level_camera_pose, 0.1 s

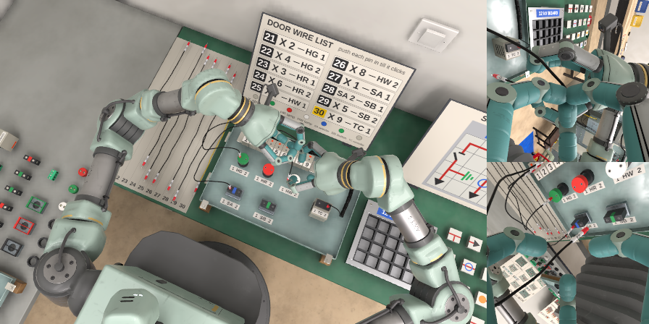R 133 941 239, -54 81 24, 2 30 -95, 44, tips 0 -30 133, 26 15 132, -26 15 133. L 119 862 271, 77 53 -34, 63 -69 35, 0, tips 0 5 133, 6 -5 134, -9 -5 130. Base. Camera 1196, 0 96 27, 100 0 0
R533735310446581524502530405044t500500500i500500500m500500500 L530715318577553466563431535000t500500500i500500500m500500500 B500500500

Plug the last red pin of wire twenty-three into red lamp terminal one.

L529715318577553466563431535001t500495497i494505495m501501499
